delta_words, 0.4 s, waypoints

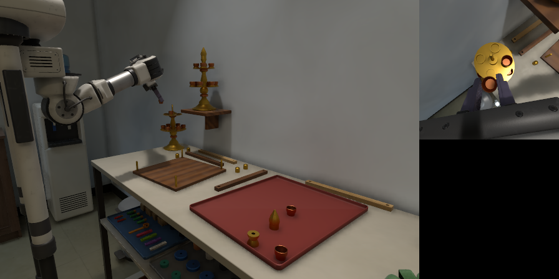R -267 107 1458, 48 87 13, 26 0 -96, 27. Base. Camera 387, 0 22 97, 100 1 0

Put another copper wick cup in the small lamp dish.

R right 20 down 28 away 6 close 12 B500500500
